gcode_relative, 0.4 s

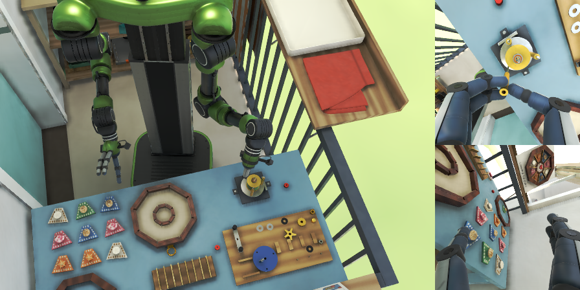R 391 -169 153, 99 7 -15, 16 -26 95, 126, tips 0 -75 146, 12 74 147, -12 74 147. L 345 378 151, -5 4 -100, 93 -36 -6, 0, tips 0 9 129, 12 -8 130, -12 -8 130. Base. Camera 1011 209 1674, -45 2 -89, -1 100 3

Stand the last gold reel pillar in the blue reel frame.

T2 G91 G1 X-0.5 Y-0.9 Z-39.9 A-0.3 B0.4 C0.0 S0.0
